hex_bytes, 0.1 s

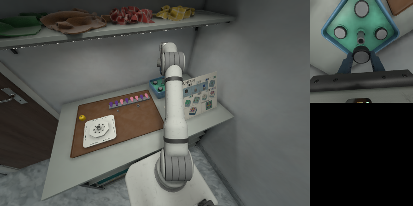R 79 516 837, 3 99 16, -98 0 20, 41. Base. Camera 707, 0 74 67, 100 0 0

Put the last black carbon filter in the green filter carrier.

7857E78E8800800800A49800800800
